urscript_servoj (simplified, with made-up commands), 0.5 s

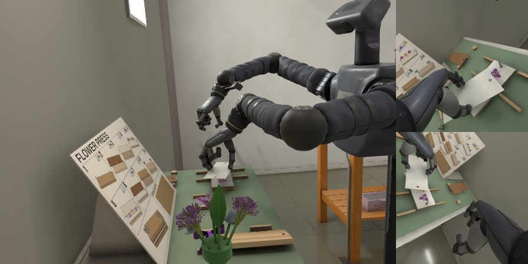R joints 125 55 -124 105 101 -44 11, 557 -216 148, 0 0 -100, 81 58 0, 29, tips 16 17 107, 16 78 108, 6 43 74, -10 40 66, -21 39 60. L joints 88 33 -87 112 55 -79 67, 534 51 86, 0 3 -100, -97 25 0, 53, tips 15 -13 124, 24 -80 125, 6 -82 125, -10 -42 58, -22 -41 53. Torso joints 638. Base. Camera 546 1054 423, 5 -98 -21, -100 -3 -8
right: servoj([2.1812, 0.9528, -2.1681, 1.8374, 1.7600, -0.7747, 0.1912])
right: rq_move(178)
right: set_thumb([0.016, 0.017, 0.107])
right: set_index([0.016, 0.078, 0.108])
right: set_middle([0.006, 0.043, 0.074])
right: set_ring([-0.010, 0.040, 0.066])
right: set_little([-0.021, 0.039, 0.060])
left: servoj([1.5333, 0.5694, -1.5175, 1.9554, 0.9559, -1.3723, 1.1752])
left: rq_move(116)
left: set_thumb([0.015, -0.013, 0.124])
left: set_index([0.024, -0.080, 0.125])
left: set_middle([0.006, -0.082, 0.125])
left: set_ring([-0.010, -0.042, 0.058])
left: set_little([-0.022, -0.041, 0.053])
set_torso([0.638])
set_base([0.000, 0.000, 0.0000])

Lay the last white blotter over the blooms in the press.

right: servoj([2.1939, 0.9473, -2.1886, 1.8385, 1.7670, -0.7616, 0.1899])
right: set_thumb([0.016, 0.016, 0.107])
right: set_ring([-0.010, 0.040, 0.065])
left: servoj([1.5033, 0.3456, -1.5293, 1.8636, 0.8543, -1.5766, 1.5374])
left: rq_move(155)
left: set_thumb([0.015, -0.018, 0.124])
left: set_index([0.024, -0.079, 0.125])
left: set_middle([0.006, -0.078, 0.125])
left: set_ring([-0.010, -0.041, 0.059])
left: set_little([-0.021, -0.041, 0.053])
set_torso([0.640])
set_base([0.000, 0.000, 0.0001])
